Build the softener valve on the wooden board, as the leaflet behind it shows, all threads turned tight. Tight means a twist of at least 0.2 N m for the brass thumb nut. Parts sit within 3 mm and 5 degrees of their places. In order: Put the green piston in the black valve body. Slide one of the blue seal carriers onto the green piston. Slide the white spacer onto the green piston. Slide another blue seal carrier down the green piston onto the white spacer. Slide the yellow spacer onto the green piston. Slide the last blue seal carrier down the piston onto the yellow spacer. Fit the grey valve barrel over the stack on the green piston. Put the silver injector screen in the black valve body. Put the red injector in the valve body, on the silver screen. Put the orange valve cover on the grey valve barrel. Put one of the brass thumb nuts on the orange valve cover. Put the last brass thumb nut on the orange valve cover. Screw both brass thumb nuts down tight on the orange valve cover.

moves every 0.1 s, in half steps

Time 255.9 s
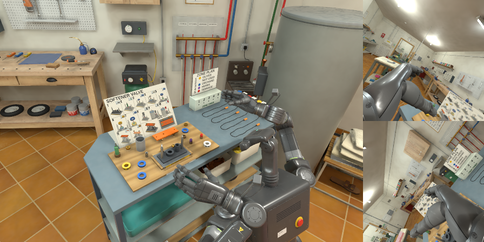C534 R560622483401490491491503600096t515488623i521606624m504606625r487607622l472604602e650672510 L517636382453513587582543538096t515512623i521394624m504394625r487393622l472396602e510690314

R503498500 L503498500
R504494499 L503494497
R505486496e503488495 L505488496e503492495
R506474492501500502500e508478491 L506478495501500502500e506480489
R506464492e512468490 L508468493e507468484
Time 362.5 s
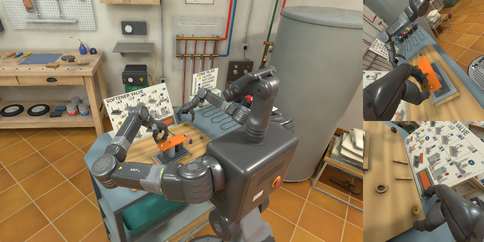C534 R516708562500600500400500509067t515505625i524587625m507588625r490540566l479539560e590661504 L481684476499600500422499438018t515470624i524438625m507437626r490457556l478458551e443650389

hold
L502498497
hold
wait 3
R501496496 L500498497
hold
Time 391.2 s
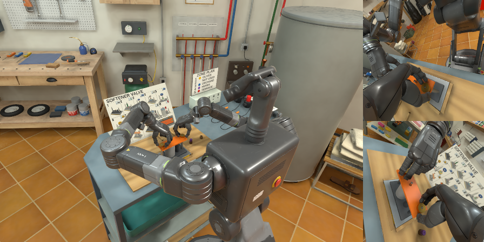C534 R509689496501600501401501513029t514524624i523568625m506569625r490540560l478539555e602674498 L483689475499600499401499489029t516476624i524432625m506432625r490460561l479461554e447639403

R501498498499388502500l500500502 L500498497501388498500l500500505e455488410
R501498498499394502500r500500504l501500502 L501498498503394500500r500500502
R501498498499402502500 L501496498503402500500r500500502
R501496498499410502500r500500502l501500502 L501498498503412500500r500500502
R501496498500416500500l500500502 L503498500501418498500
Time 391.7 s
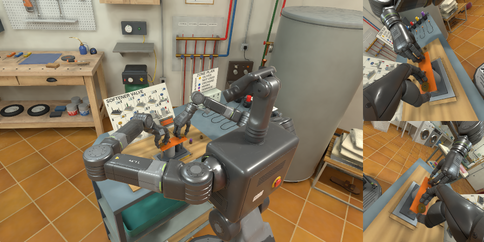C534 R509689496500600500426500433028t515525624i524569626m506569625r490540566l479539558e597667502 L482689475499600500443500418029t515475624i524432625m506431625r490460565l478461559e439634385

R501498498500418500500 L504498498500420500500r500500501e495492484
R500498500500418500500l500500501 L502498497500418500500e501524496
R501498498500416500500 L501498498500416500500
R500498497500410500500e430442502 L500498500500410500500
R500498497500402500500e430414507 L502496501502400501500
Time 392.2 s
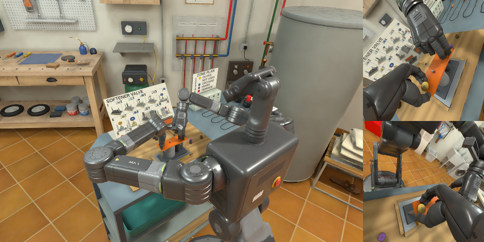C534 R509689495500600500493500400028t515525624i524569626m506569625r490540566l479539559e581659502 L482689474500600499515499401029t515475624i524432625m506431625r490460566l478460559e439636385

R502498501502396501500e428400503 L502496501502394501500
R503498500502390501500e423404489 L503496500502388501500
R503496500500410500500e438426483 L503496500500408500500
R503496500500452500500 L503498500499452502500
L501500498499486502500
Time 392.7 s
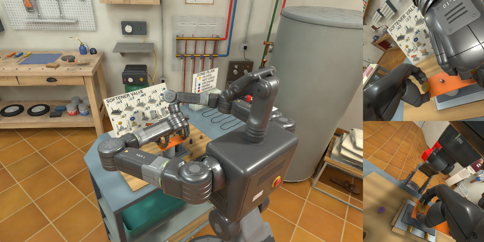C534 R509689496500600500558500418028t515525624i524569626m506569625r490540566l479539559e566639501 L482689475500600500574500433029t515475624i524432625m506431625r490460566l478460559e446639400

hold
hold
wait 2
R501500498500502500500t500505500i500494500m500495500e497494500 L503500500500502500500t500495500i499504500m500505500
R501502498500504500500t500510500i500489500m500489500e499490502 L503500500500504500500t500490500i499510500m500511500
R503500500500506500500t500503500i500498500m500499500e500488503 L501500498500506500500t500489500i500510500
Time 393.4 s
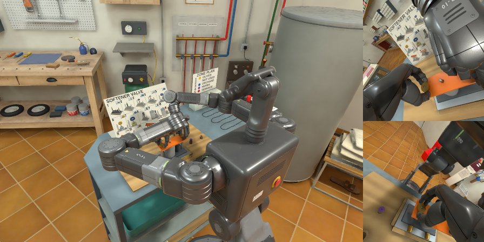C534 R509689496500600500556500417021t515528624i524564626m506564626r490540566l479539559e566638501 L483689475500600500573500432021t515472624i524435625m506436625r490460566l478460559e446639400

R503498500500506500500t501513496i499495497m500496497r500501498l500501499e503490502 L501498498500506500500t501493498i499502499m500502498r500499499
R503500500500506500500t503527489i498488495m499489494r500500497l501500497e502494501 L502500497498506499500t502480492i498506497m499507495r500500498l501500498
R504498498500514500500t504535484i497483493m499484492r500500497l501501497e508490506 L504500498498512499500t503468485i497513494m499513492r500500497
R502496497500548500500t504533485r500500497e534490518 L501498498500548500500t503467485i498516494m499515493r500500497l501500497
R502496497500586500500t505534485i497482494m500483493r500500497l500500498 L501498498500588500500t504467485i498518494m500516493r500500497
